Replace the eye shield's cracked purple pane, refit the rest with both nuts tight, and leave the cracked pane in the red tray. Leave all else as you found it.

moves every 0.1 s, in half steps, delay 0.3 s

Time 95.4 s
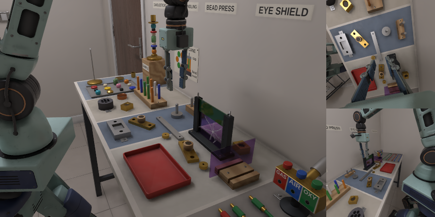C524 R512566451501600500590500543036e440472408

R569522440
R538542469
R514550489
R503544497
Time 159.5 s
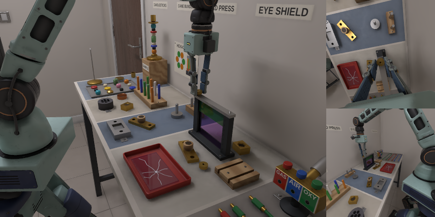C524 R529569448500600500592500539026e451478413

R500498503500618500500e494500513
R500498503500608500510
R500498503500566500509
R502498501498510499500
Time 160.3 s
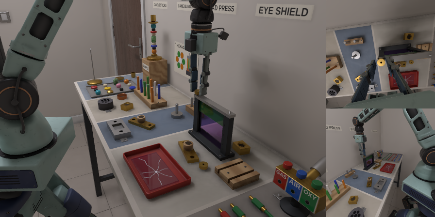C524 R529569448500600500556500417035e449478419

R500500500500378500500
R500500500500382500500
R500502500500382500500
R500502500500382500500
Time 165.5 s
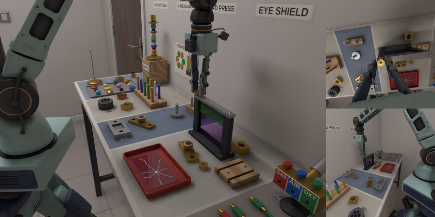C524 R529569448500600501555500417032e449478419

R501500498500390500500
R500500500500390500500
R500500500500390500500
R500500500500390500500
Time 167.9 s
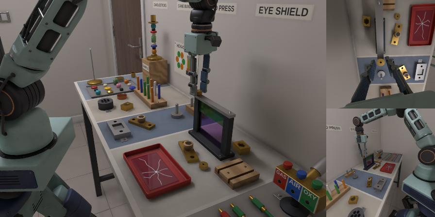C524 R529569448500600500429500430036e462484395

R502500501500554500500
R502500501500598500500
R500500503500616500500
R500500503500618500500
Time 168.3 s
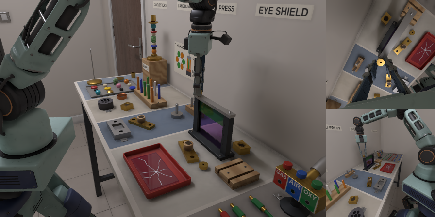C524 R529569448500600500466500406026e463485392

R500500503500618500500
R500500503500620500500e488492518
R502500501500620500500
R502500501500620500500
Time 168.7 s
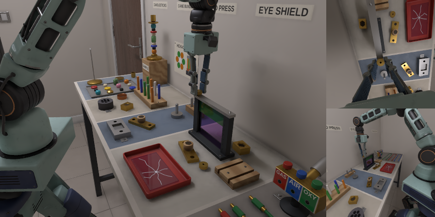C524 R529569448500600500409500458025e460482397

R500500503500618500500
R500500503500620500500
R500500503500620500500
R502500501500618500500
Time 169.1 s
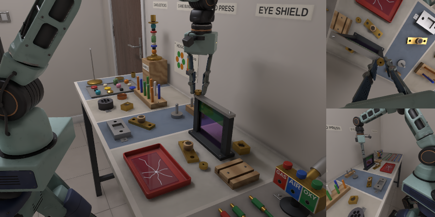C524 R529569448500600500411500545025e457481402

R502498501500620500500
R502498501500622500500
R502498501500620500500
R502498501500620500500
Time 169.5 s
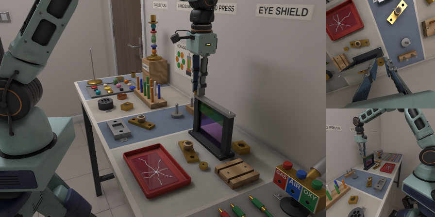C524 R529569448500600500479500598025e454479407

R502498501498618499500
R500498503498618499500
R502498501500618500500e493498512
R502498501501620498500
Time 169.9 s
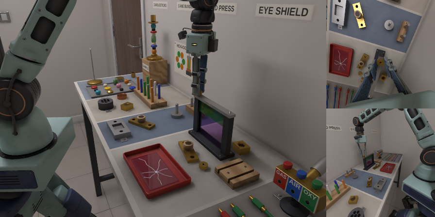C524 R529569448499600500564500577025e453479411

R502498501501622498500
R500498500500618500500
R501498498500596500500
R498498499498568499500
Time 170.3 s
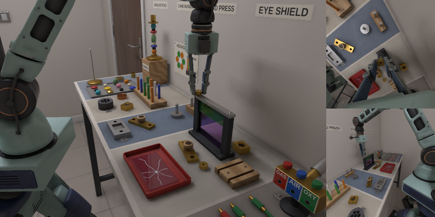C524 R529569448500600500600500500025e451478415

R500498500498542499500
R500498500500526500500
hold
hold
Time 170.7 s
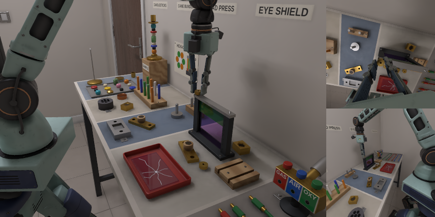C524 R529569448500600500577500436026e449478418

hold
hold
R498498499
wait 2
R498498499499502502512
hold
R498498499500502500500
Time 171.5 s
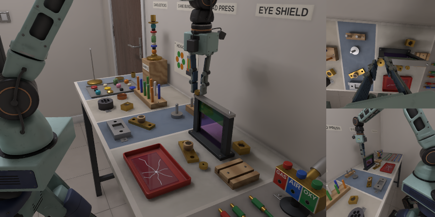C524 R529569448501600500570500428025e449478419

hold
R500490500500496500500
R502474501500488500500
R501466480500474500504
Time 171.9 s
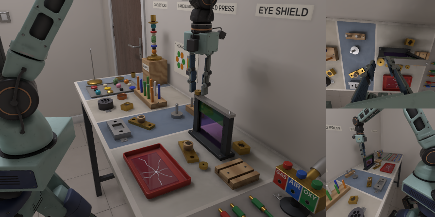C524 R529569448500600500569500428038e449478419

R497468441500456500500
R498478403500444500500
R498492385500440500500
R497502379500438500500
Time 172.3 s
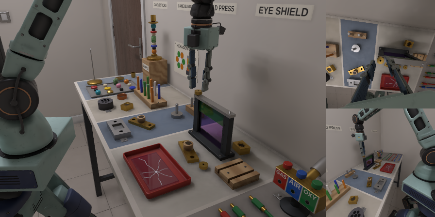C524 R529565447500600500576500435038e448477417

R497504374499438502500
R497518377499434502500
R497546389499426502500
R498576416500422500500
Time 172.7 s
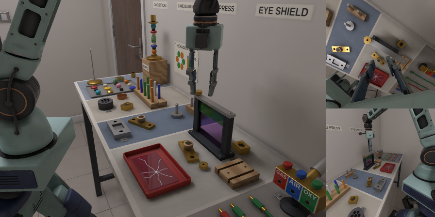C524 R528562424501600500596499473042e444473407

R500602449498426499500
R500614477498434499500
R499616494497440500500
R498596499498452499500
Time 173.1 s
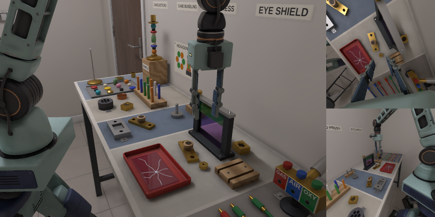C524 R527571400500600501597500526042e444473399

R500566500500468500500
R500534500500482500500
hold
hold
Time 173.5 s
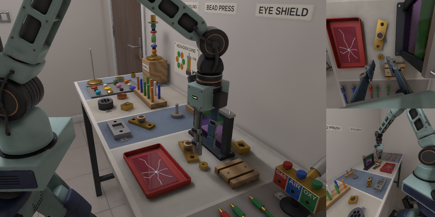C524 R527595397500600500576500565042e453478396

R500498500
hold
hold
hold
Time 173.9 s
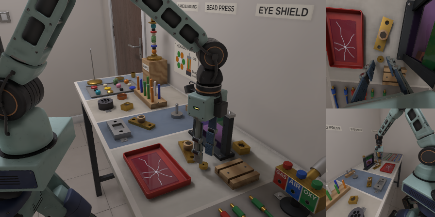C524 R527599397500600500571500571042e456479396

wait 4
R500510500e505504491
R501520498
R501528498
R500530500
R500528500
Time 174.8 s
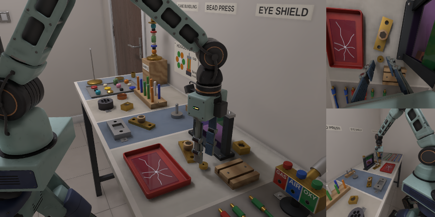C524 R527600397500600500571500571042e456480395

R500522500
R500512500
R500504500
hold
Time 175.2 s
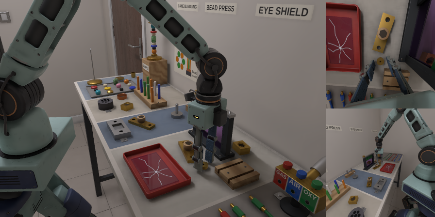C524 R528606397500600500571500571042e459482395

R500500500500500500460
R500500500500500500460
R500500500500500500460
R500500500500500500465
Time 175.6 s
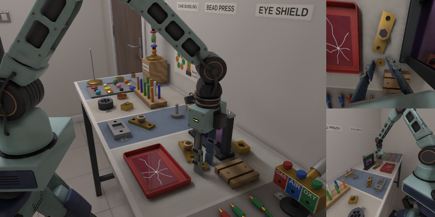C524 R528608397500600500571500571042e460482395

hold
hold
hold
hold
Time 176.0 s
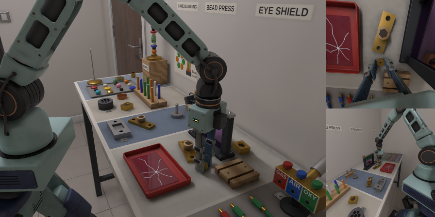C524 R528608397500600500571500571026e460482395

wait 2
R500482500500498500500
R500462500500492500500
R500446500501460498500
R500442500500424500500
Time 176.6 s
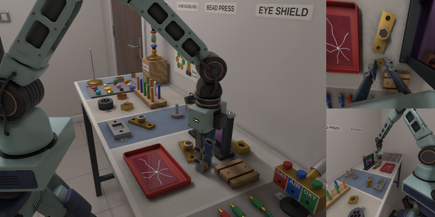C524 R528608397500600500571500571025e460482395

R498440499500404500500
R500442500500396500500
R500442500500392500500
R500444500499392502500
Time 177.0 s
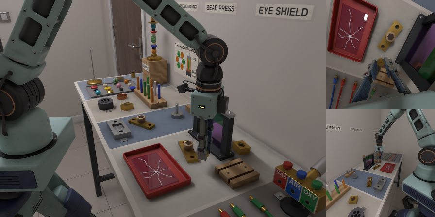C524 R528596397501600500538500592025e455479393

R500442500499392502500
R500442500500390500500
R500444500500392500500
R503446500500392500500
